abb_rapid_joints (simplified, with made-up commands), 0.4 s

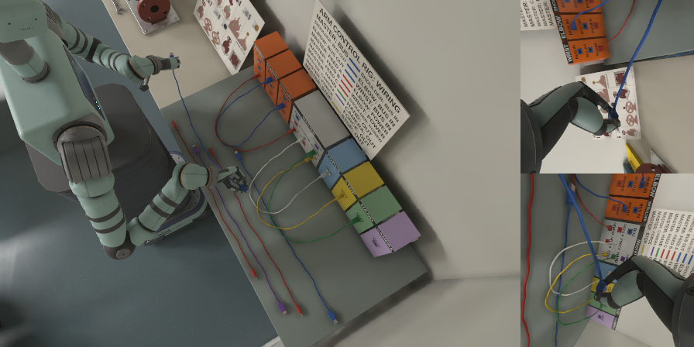R joints -18 32 -1 134 14 -72 0, 351 -398 959, 32 -70 -64, 91 42 0, 6, tips 13 25 104, 13 50 105, 6 38 53. L joints 13 24 -51 130 14 -132 53, 347 173 958, 25 70 -66, -93 37 4, 7, tips 13 -25 104, 13 -51 105, 6 -37 56. Torso joints 346. Base. Camera 242 -707 2058, 16 28 -95, 88 -48 1
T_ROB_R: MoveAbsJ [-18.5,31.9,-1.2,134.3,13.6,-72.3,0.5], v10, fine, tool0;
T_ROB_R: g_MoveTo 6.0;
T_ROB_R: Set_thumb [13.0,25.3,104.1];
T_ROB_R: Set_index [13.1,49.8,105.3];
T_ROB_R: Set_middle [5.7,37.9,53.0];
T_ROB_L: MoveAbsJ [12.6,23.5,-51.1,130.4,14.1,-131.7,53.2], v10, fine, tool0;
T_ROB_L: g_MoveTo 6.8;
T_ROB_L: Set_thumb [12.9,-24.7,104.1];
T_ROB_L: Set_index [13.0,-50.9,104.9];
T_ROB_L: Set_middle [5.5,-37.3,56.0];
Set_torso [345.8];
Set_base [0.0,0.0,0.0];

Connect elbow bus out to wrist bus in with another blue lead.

T_ROB_R: MoveAbsJ [-5.0,34.7,-8.5,129.1,21.8,-73.2,-5.0], v300, fine, tool0;
T_ROB_R: g_MoveTo 0.0;
T_ROB_R: Set_thumb [13.6,36.3,101.1];
T_ROB_R: Set_index [15.3,39.7,101.2];
T_ROB_R: Set_middle [5.7,38.0,53.0];
T_ROB_L: MoveAbsJ [23.5,26.5,-41.0,124.6,37.1,-122.7,38.8], v200, fine, tool0;
T_ROB_L: g_MoveTo 0.0;
T_ROB_L: Set_thumb [14.0,-30.7,102.1];
T_ROB_L: Set_index [14.0,-43.9,102.9];
T_ROB_L: Set_middle [5.5,-37.4,55.3];
Set_base [0.0,0.1,0.0];
